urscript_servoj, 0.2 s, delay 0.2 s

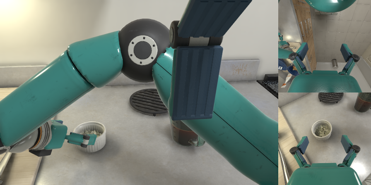R joints 12 40 84 -68 95 -39, 439 -496 89, -46 -70 -54, -82 57 -4, 96. L joints -57 25 57 -12 115 54, 303 -34 392, 0 0 -100, 0 100 0, 96. Torso joints 542. Camera 349 37 477, -11 -88 -47, -99 11 2
servoj([0.2130, 0.6912, 1.4716, -1.1894, 1.6501, -0.6768]) # right
rq_move(0) # right
servoj([-1.0035, 0.4343, 0.9862, -0.2029, 2.0088, 0.9421]) # left
rq_move(0) # left
set_torso([0.542])

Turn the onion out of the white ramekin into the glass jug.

servoj([0.2186, 0.7559, 1.4849, -1.2585, 1.6208, -0.6917]) # right
